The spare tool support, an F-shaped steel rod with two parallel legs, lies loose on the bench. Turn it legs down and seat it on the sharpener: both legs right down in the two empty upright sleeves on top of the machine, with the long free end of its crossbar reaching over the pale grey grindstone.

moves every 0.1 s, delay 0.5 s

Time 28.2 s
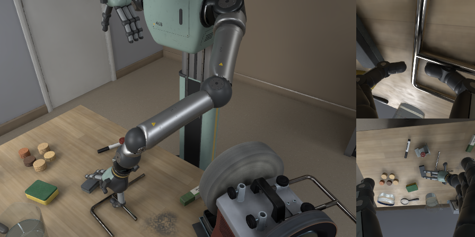C536 R453582489500600501579500438126t500425645i523574647m500574647r477574647e422503560 L442706419460591507565534432025t500522629i523397629m500479630r477397629e534614445

L524499510501500499500
L525500510501500499500t500501499
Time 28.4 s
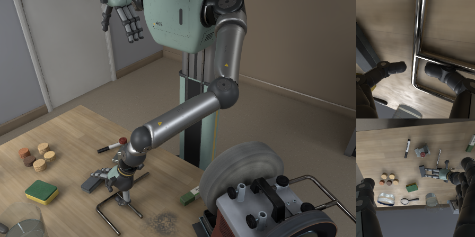C536 R453582489500600501579500438126t500425645i523574647m500574647r477574647e422503560 L448706421461592508565534432025t500522629i523397629m500479630r477397629e540614445

L524499509501501499500
L523499508501501499500
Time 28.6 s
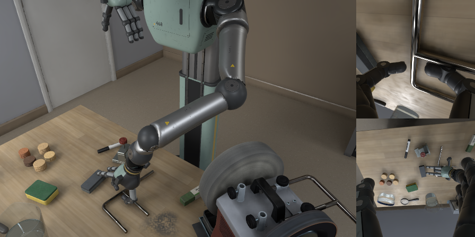C536 R453582489500600501579500438126t500425645i523574647m500574647r477574647e422503560 L453706423462592509565534432025t500522629i523397629m500479630r477397629e545615444

L520498507501500499500
L513495504499500497500
